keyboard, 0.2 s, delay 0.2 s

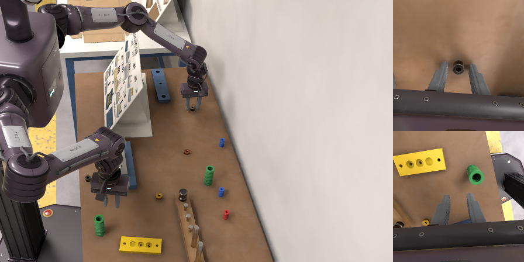R -166 1250 912, 0 100 0, -100 0 8, 28. L 101 1382 1547, 0 100 0, -98 0 -21, 36. Base. Camera 1401, 6 70 71, 100 -8 0

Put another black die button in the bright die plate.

L> x36
